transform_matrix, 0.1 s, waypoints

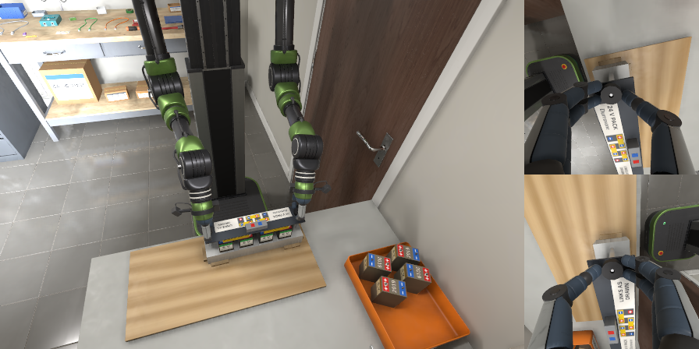R 599 -153 159, 0 0 -100, -100 3 0, 28, tips 0 -22 145, 12 22 147, -12 23 147. L 601 151 160, 0 1 -100, 96 -29 0, 27, tips 0 22 145, 12 -22 146, -12 -22 146. Base. Camera 1068 -141 901, -65 22 -73, 27 96 4
right matrix: -0.034 -0.999 -0.003 0.599 -0.999 0.034 0.000 -0.153 0.000 0.003 -1.000 0.159; gripper: 0.028; thumb: 0.000 -0.022 0.145; index: 0.012 0.022 0.147; middle: -0.012 0.023 0.147
left matrix: 0.294 0.956 -0.002 0.601 0.956 -0.294 0.006 0.151 0.005 -0.003 -1.000 0.160; gripper: 0.027; thumb: 0.000 0.022 0.145; index: 0.012 -0.022 0.146; middle: -0.012 -0.022 0.146
base: 0.000 0.000 0.000

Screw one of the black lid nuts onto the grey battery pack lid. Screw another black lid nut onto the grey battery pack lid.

right matrix: -0.103 -0.995 -0.004 0.599 -0.995 0.103 0.000 -0.153 0.000 0.004 -1.000 0.159; gripper: 0.021; thumb: 0.000 -0.018 0.144; index: 0.012 0.019 0.147; middle: -0.012 0.019 0.146
left matrix: 0.360 0.933 -0.002 0.601 0.933 -0.360 0.006 0.151 0.005 -0.004 -1.000 0.159; gripper: 0.025; thumb: 0.000 0.019 0.145; index: 0.012 -0.018 0.146; middle: -0.012 -0.018 0.146
